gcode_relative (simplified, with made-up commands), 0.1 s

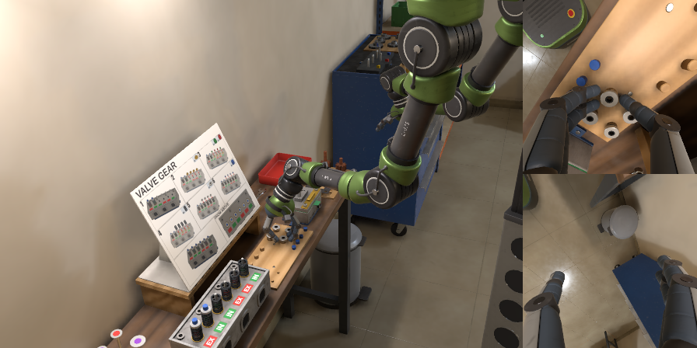R 560 -414 959, 27 -10 -96, 96 -1 27, 126, tips 0 -75 146, 12 74 147, -12 74 147. L 545 229 870, -2 -2 -100, 56 83 -3, 27, tips 0 22 145, 12 -22 147, -12 -21 147. Base. Camera -413 1164 1867, 64 -58 -50, -70 -71 -8

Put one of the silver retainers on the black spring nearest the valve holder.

T2 G91 G1 X0.0 Y0.0 Z0.0 A0.0 B0.0 C0.0 S25.4
T2 M100 (thumb) 0.0 -1.3 0.0
T2 M100 (index) 0.0 1.3 0.1
T2 M100 (middle) 0.0 2.1 0.0
